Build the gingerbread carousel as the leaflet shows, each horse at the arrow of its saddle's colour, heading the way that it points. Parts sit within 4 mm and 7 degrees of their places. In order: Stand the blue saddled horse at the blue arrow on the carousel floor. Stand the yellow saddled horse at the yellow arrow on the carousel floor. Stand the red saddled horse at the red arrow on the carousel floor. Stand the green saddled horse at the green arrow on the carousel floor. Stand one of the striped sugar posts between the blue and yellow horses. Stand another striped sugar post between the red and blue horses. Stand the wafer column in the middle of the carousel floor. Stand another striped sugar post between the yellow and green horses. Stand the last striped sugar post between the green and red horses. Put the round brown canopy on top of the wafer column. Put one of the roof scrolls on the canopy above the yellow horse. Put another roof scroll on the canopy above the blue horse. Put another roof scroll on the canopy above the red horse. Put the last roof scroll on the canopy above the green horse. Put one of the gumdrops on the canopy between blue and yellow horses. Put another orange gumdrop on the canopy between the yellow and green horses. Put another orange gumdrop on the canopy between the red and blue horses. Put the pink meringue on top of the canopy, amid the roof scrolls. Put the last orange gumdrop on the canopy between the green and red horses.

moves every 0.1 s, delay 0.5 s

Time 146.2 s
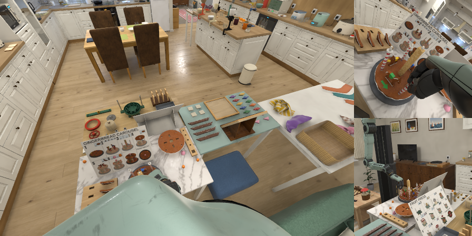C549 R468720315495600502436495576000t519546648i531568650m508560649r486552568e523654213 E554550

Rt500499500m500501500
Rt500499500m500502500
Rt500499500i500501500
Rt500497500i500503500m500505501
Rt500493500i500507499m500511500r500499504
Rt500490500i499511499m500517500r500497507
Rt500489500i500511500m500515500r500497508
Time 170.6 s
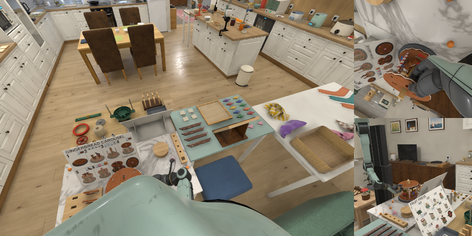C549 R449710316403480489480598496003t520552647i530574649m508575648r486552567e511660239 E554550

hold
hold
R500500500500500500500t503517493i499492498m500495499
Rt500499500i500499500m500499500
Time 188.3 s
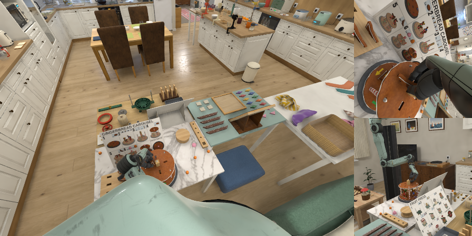C549 R461704341551586495469524592004t520545648i530568650m508568649r487552567e502659256 E554550

R506503496509498511500
R506504497507498511500
R505504498504499508500
R504504498501500505500
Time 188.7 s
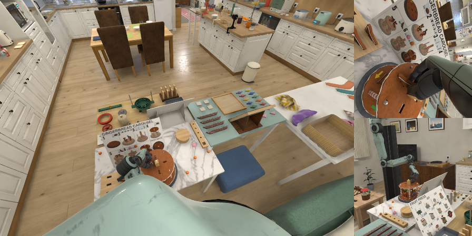C549 R459705341547588501467516593004t519545648i530568650m508568649r487552567e507660251 E554550

R503502499501500502500t502525490i498484493m499487494
hold
hold
hold
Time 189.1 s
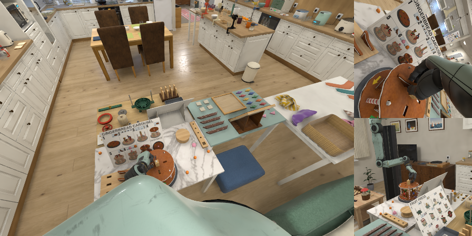C549 R461706340533593513463500593004t519545648i530568650m508568649r487552567e515660242 E554550

hold
R500501500499500500500t501513495i498493497m500493497
Rt500501500i499500500m500499500
Rt500499500i500501500m500501500
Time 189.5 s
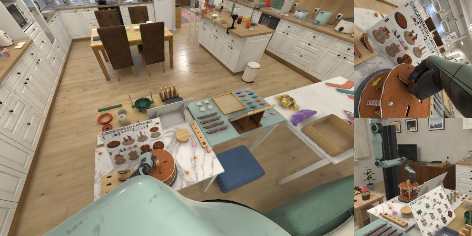C549 R462707340530594515463497593004t519545648i531567650m507568649r487552567e516660240 E554550

hold
Ri501501500m500501500
Rt500500499i500501500m500501500
Rt500496500i500505500m500505500r500500501
Rt501491500i500510500m500510500r500498505
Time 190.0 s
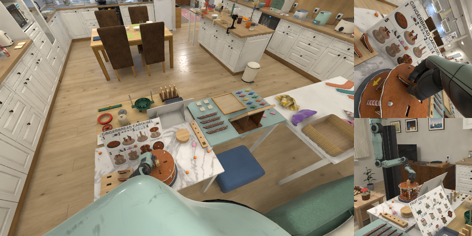C549 R462707340530594514463498593006t519543648i531568650m507568650r487552567e516660241 E554550

Ri499508500m500507500r500497508
Rt500496500i499504500r500497508
Rm501500500r500499506
Rr500500504
hold
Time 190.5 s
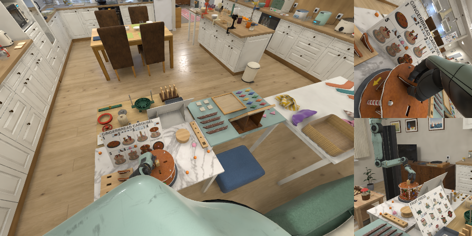C549 R462707339530594514463498593014t519540648i532572650m507573650r487552568e516660241 E554550

hold
R500490500r500500501
R499480500
R491473500499500501500
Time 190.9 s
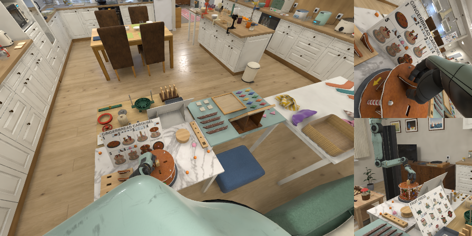C549 R462707339530594514463498593025t519534648i531579650m508578650r487548577e516660241 E554550

R480473501498500503500
R463486502497501505500
R449503502495502506500
R443512503494502507500
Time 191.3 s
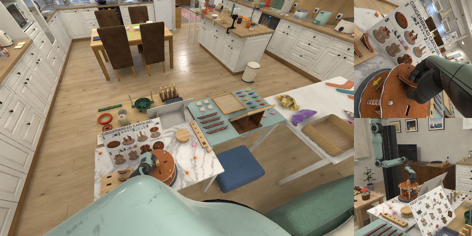C549 R462704340530594514463498593025t519534648i531579650m508578650r487548579e516660241 E554550

R443514503493503508500
R444516502493503508500
R446520501493503508500
R450527502493503508500
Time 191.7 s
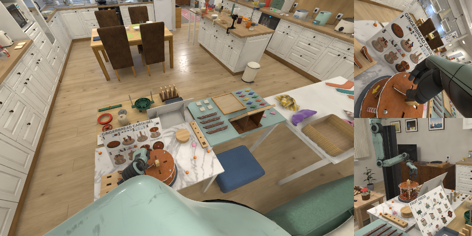C549 R449696340525596510464499593025t519534648i531579650m508578650r487548580e507660250 E554550

R454533503493503507500
R466538502494503506500
R479540501496502505500
R491533500498501503500
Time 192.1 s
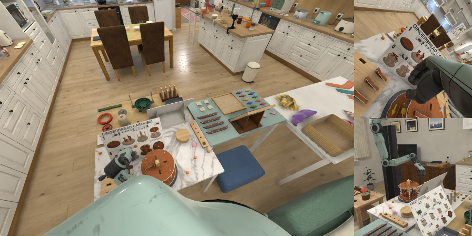C549 R423703341515599499468506595025t519534648i531579650m508578650r487548580e493657261 E554550

R498522500499501502500
R501512500
hold
hold
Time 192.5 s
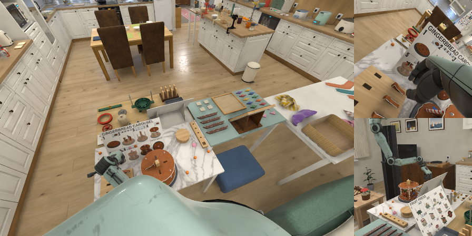C549 R406719341507599488472513595025t519534648i531579650m508578650r487548580e482653268 E554550

hold
hold
hold
hold
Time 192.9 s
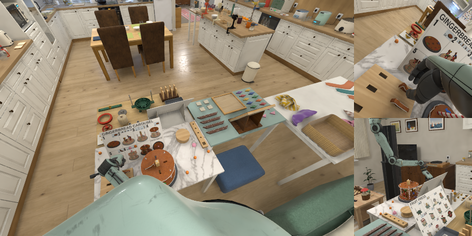C549 R403727341505599486473514595025t519534648i531579650m508578650r487548580e481653269 E554550

R500507500
R500516500
R500523499
R500526499501500501500
R500522499
R501516499
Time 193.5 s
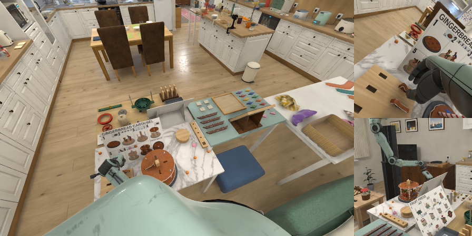C549 R403729341504599487473514595025t519534648i531579650m508578650r487548580e481653269 E554550

R501508500
hold
hold
hold
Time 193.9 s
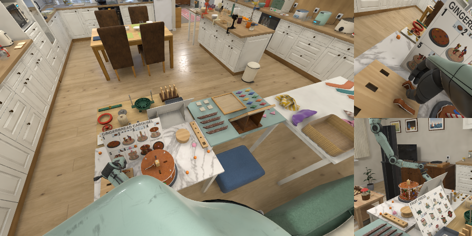C549 R404739341504599487472514595025t519534648i531579650m508578650r487548580e479652271 E554550

Ri500498500m500498500
Rt500504500i500495500m500495500
hold
Ri500495500m500495500
Rt500503500i500495500m500495500
Ri500495500m500495500
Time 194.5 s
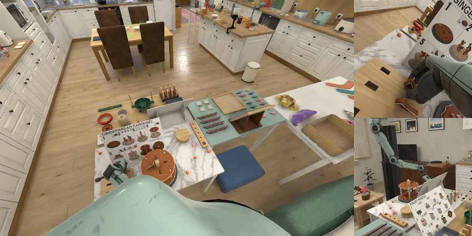C549 R404741341503599487473513595025t519534648i531578650m508578650r487548580e479652271 E554550

Rt500503501i500495500m500495500
Rt500503501i500495500m500495500
Rt500504500i500494500m500499500
Rt501506498i499497499m499497499
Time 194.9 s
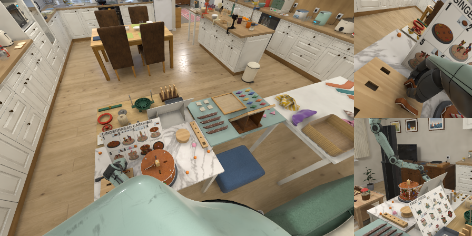C549 R404741341503599487473513595014t519538648i531572650m508571650r487548580e479652271 E554550

Rt502517494i498493497m499492496r500500497
Rt503526490i497489495m499487493r500500496
R500498499t503528489i497486494m499485492
R500490499i497485493r500500497
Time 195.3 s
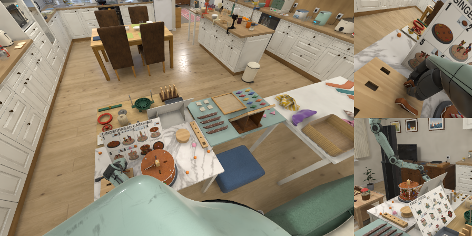C549 R404741341503599487472513595008t519540649i531567651m509567650r487548580e479652271 E554550

R501482499500499500500r500500497
R506474498502492501500r500500497
R511470498503485502500i497486494r500501497
R516469498504480503500t503527489r500501497
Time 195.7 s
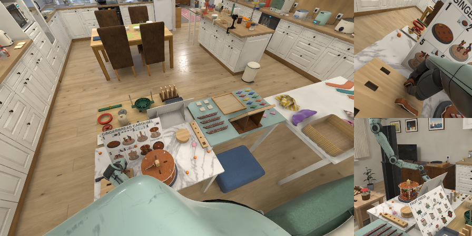C549 R404741341503599487473513595004t520543648i530566650m509566650r487549576e479652271 E554550

R520469498504478504500
R520470498504477505500r500501497
R519472498503477506500
R519474498502477506500
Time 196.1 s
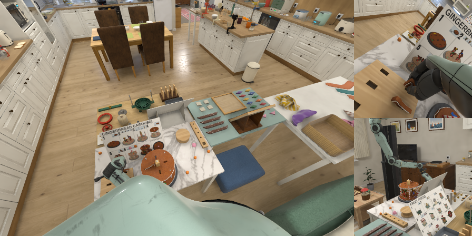C549 R406730340503600491461510592004t520543648i530566650m509566650r487549572e486655267 E554550

R520474499502477506500m498485492r500502499
R520473499502477506500
R522473499501478506500
R523472500500478506500
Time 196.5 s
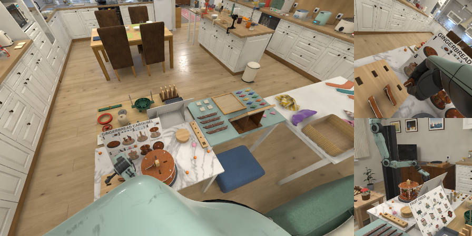C549 R414717340498600497432500573004t520543648i530566650m509566650r487550569e498659260 E554550

R521477500499481505500
R516487500498487503500
R510495500499492502500
hold
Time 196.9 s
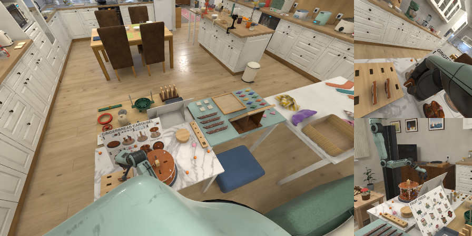C549 R423705339489599499411491545004t520543648i530566650m510566650r487552568e504659258 E554550

R501500500
R500499500499500499500
hold
hold
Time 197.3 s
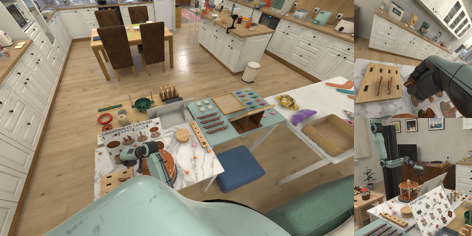C549 R430698338484599496404485525004t520543648i530566650m510566650r487552568e505659260 E554550

B504500500
B514500500
B528500500
B539500499
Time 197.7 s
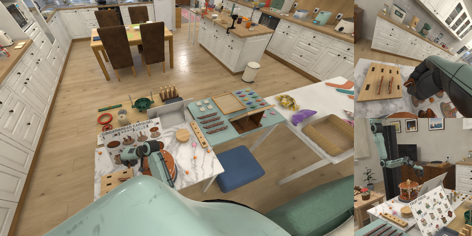C549 R430698338484599495404486525004t520543648i530566650m510566650r487552568e505659261 E554550

Ri498486495m496484492 B545500499
B545500500
B538500500
R498500498m501486493 B526500500
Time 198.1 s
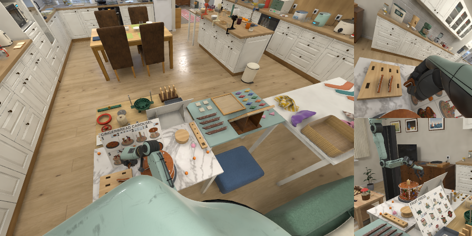C549 R431698339485599495404486525004t520543648i530566650m510566650r487552568e506659263 E554550

B512500500
hold
hold
Rt501527490
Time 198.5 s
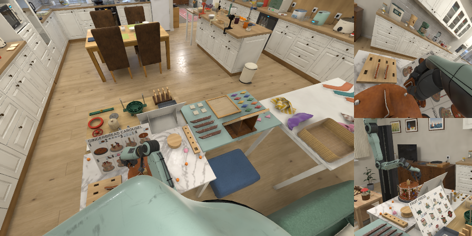C549 R429698338484599494404486525004t520543648i530567650m505565650r487552568e503659260 E554550

hold
hold
hold
hold
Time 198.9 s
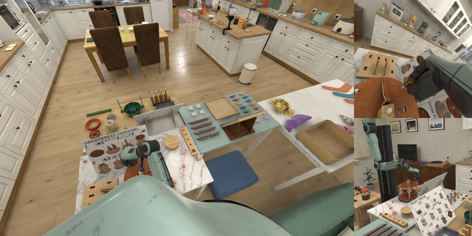C549 R430698339484599495404486525004t520543648i531567650m507566650r487552568e505659262 E554550

R502494499500495501500
R508489499499488503500
R517491500498481505500
R524497500497475507500
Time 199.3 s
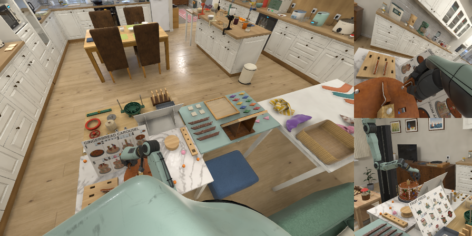C549 R430698338484599495404486525004t520543648i531567650m507566650r487552568e504659261 E554550

R526502500496473507500
R525508499495474506500t500526490i497485494m499485492
R516512499496481504500
R507513500497489502500
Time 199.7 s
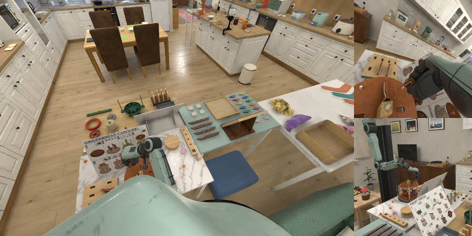C549 R434695338481598491402482508004t520543648i531567650m507566650r487552568e504658266 E554550

R503508500
hold
R500500499
hold
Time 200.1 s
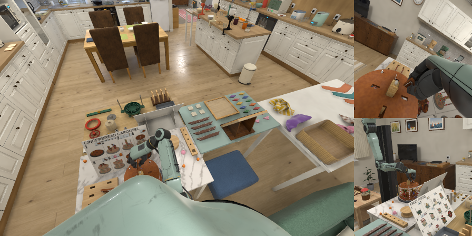C549 R443698337477595478407472475004t519543648i531566650m506566650r487552568e504655278 E554550

hold
hold
hold
R502503497502497499500t500526490
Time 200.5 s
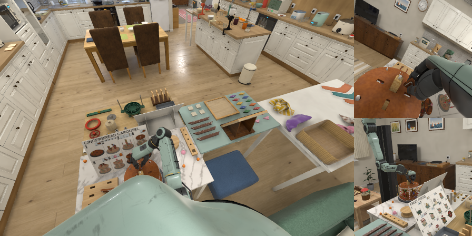C549 R444700337477594476409471472004t519543648i531566650m505566650r487552568e503654281 E554550

R503506494504495498500
R502505496503496499500
R501504499
R500504500
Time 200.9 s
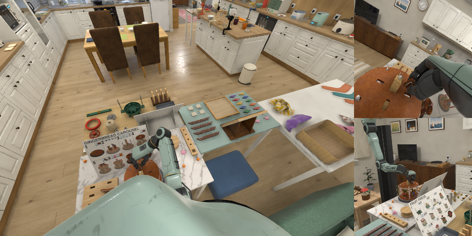C549 R444700337478594476409471472004t519543648i531566650m505566650r487552568e503654280 E554550

R500504500
R500503500t499526490
R501502500
R501502502
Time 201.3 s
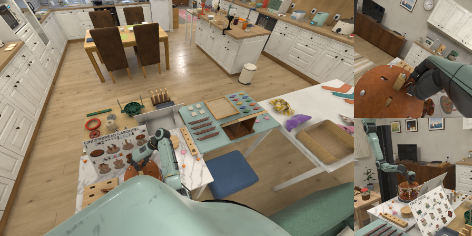C549 R445702336480596479410474466004t519543648i531566650m505566650r487552568e503654280 E554550

R501501505501500499500
R500501504502500496500
R499501502504500494500
R497501499507499491500
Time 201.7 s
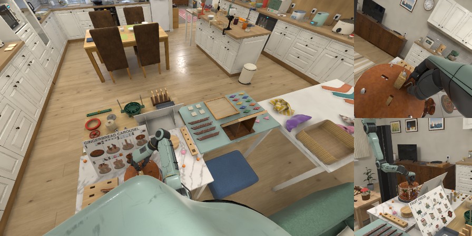C549 R445704336480596479410474466004t519543648i531566650m505566650r487552568e503654280 E554550

R496502496509499490500
R496503494511499492500
R497504493511498494500
R499504494508498497500
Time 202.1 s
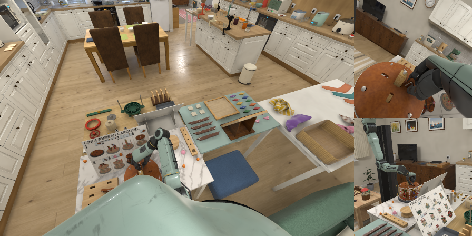C549 R445705337485597482409480465004t518543649i531566650m505566650r487552568e502654280 E554550

R499504496505499499500
hold
R500502499t499526489i497485493
hold
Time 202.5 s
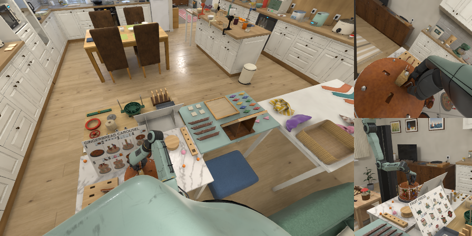C549 R444706336499600497408497461004t518543649i531566650m505566650r487552568e501656274 E554550

hold
hold
R500500500500500500500
hold
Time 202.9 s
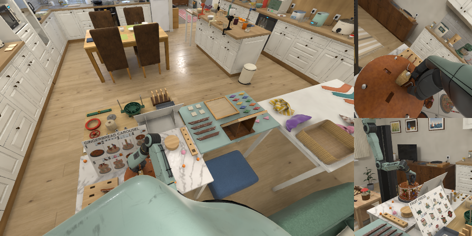C549 R444707335500600502408500460004t518543648i531566650m505566650r487552568e501657272 E554550

hold
hold
Rt499523492i497488495m501487493
Rt499510497i499495498m501494497
Rt500499500i501500500m499500500
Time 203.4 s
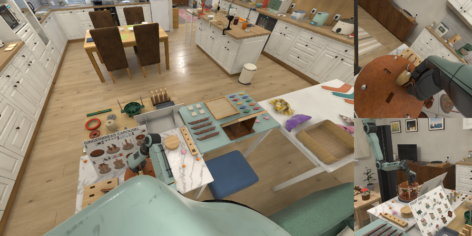C549 R444707335500600502408500460004t518542648i531565650m505565650r487552568e501657271 E554550

Ri500501500m499501500
Ri500501500
Rt500500499m500501500
Rt500498500i500502500m500502500
Rt500494500i500508500m500508500r500499502
Rt501492501i500511500m502510500r500497507
Rt501495500i500508500r500497508
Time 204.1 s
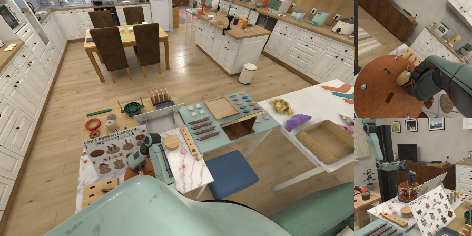C549 R444707335500600502408500460008t518540649i531567650m505567650r487552568e501657271 E554550

Rt501499500m502504500r500498508
hold
Rm501500500r500500503
hold
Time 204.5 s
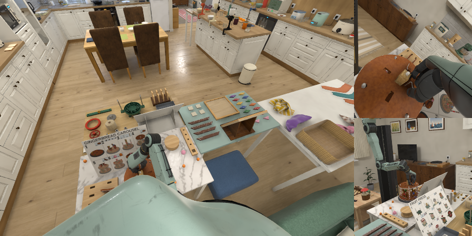C549 R444707335500600502408500460021t518535649i531575650m505574650r487551571e501657271 E554550

Rr500500501
hold
hold
R500491499
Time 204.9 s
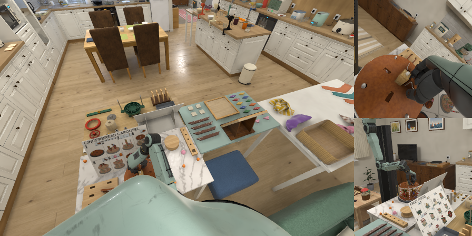C549 R444707335500600502408500460025t519534649i531578650m508578650r487549579e501657271 E554550

R500481499500501500500
R497474499500507499500
R493473500500514499500
R488484500500521498500
R484497500500526498500
R482504500500528498500
R482507501500529498500
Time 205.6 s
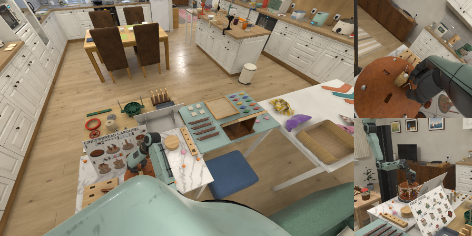C549 R444701335500600502407500462025t519534649i531578650m508578650r487549579e501657271 E554550

R484509500500530498500
R485509500500529498500
R485511501500528498500
R486512501500526499500
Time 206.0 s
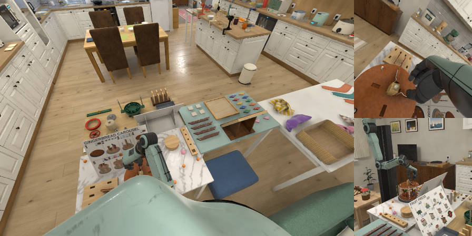C549 R438696335504600501400504496025t519534649i531578650m508578650r487549579e502658265 E554550

R491512500500520499500
R495510500500514499500
R498506500500507500500
hold
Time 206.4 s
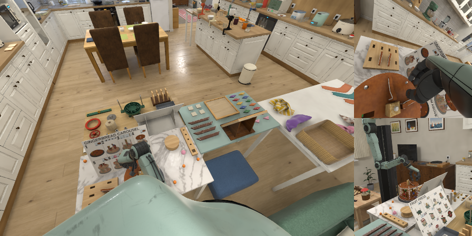C549 R431699335507600497409508540025t519534649i531578650m508578650r487549579e502659259 E554550

hold
hold
B497500500
B488500500
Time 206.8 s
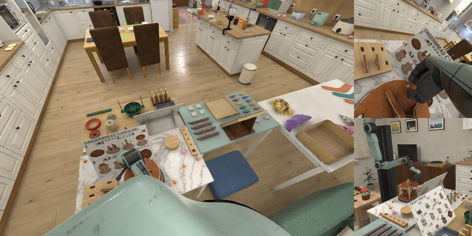C549 R427704335508600494423510563025t519534649i531578650m508578650r487549579e502659258 E554550

B475500499
B463500497
B454500497
B449500497
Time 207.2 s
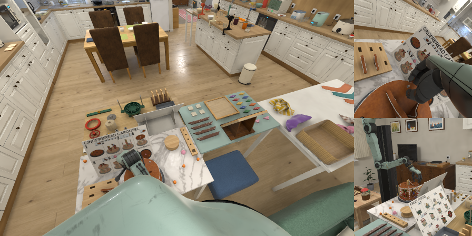C549 R427704335507600494423510563025t519534649i531578650m508578650r487549579e502659257 E554550

B449500497
B452500498
B459500499
B468500499
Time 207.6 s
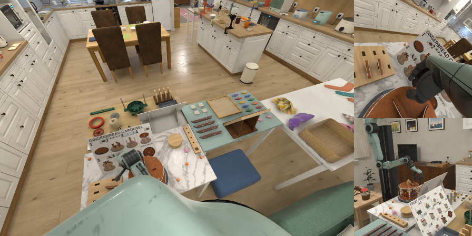C549 R427704335507600494423509563025t519534649i531578650m508578650r487549579e499659255 E554550

B480500499
R502500501
hold
hold
